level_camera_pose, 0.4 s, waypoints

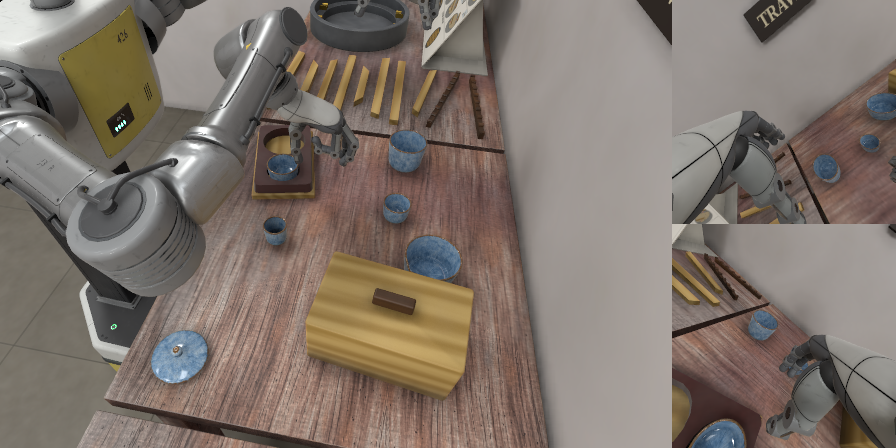R -12 506 607, 2 100 0, 100 -2 0, 68, tips 12 9 134, 26 92 136, 7 93 136, -11 44 71. L 111 303 748, 0 100 0, -98 0 22, 104, tips 9 10 133, 25 -112 135, 6 -113 135, -11 -113 131. Camera 608, 2 76 65, 100 -3 0
R497627402502600500600498500068t500500500i500500500m500500500r500500500 L528576437500600500402500522104t500500500i500500500m500500500r500500500

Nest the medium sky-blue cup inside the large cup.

R519627393503600500600497499062t500501499i500498500m500497500r500499500
